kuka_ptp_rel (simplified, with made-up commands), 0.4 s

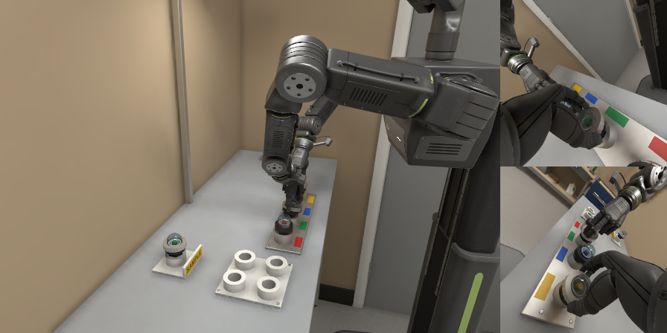R joints 76 73 -111 127 73 -31 -14, 353 -189 69, -1 -2 -100, 36 93 -2, 51, tips 12 7 105, 20 70 106, 5 70 105, -8 34 51, -17 34 46. L joints 108 7 -146 104 4 20 68, 371 -18 75, 0 -2 -100, 44 90 -1, 47, tips 16 -7 105, 20 -65 106, 5 -67 105, -8 -34 52, -17 -33 46. Torso joints 806. Base. Camera 377 891 547, 13 -92 -37, -99 -14 1

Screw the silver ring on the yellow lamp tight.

R: PTP_REL {A1 -25.58, A2 -0.90, A3 21.11, A4 8.65, A5 -40.60, A6 -21.26, A7 57.02}
R: GRIP(35.8)
R: SET_thumb({thumb_x 0.3, thumb_y 1.1, thumb_z -0.7})
R: SET_index({index_x 0.2, index_y 1.4, index_z -0.7})
R: SET_ring({ring_x 0.1, ring_y 0.0, ring_z -2.1})
R: SET_little({little_x 0.0, little_y 0.6, little_z -1.1})
L: PTP_REL {A1 -10.39, A2 -0.30, A3 13.06, A4 -14.64, A5 -31.00, A6 28.94, A7 -2.60}
L: GRIP(31.6)
L: SET_thumb({thumb_x -2.7, thumb_y 1.4, thumb_z 0.1})
L: SET_ring({ring_x 0.2, ring_y 0.2, ring_z -2.3})
L: SET_little({little_x -0.8, little_y -1.1, little_z -3.5})
SET_torso({t1 -1.6})
